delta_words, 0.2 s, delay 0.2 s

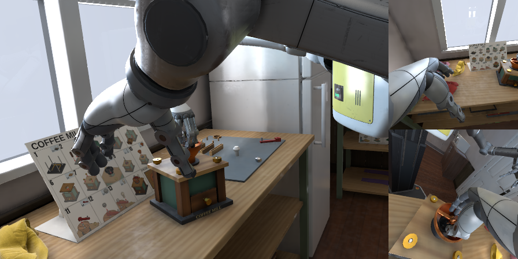R -48 271 1005, 0 100 -6, 48 -5 -87, 37, tips 14 24 134, 26 77 135, 7 77 135, -11 44 71. L -75 131 425, 8 86 51, 94 10 -32, 104, tips 9 10 133, 25 -112 135, 6 -113 135, -11 -113 131. Base. Camera 473, -2 23 97, 100 8 0

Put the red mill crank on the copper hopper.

R right 11 up 66 away 16 ccw 5 open 1t500500500i500500500m500500500r500500499 L right 0 tipaway 0 B500500500
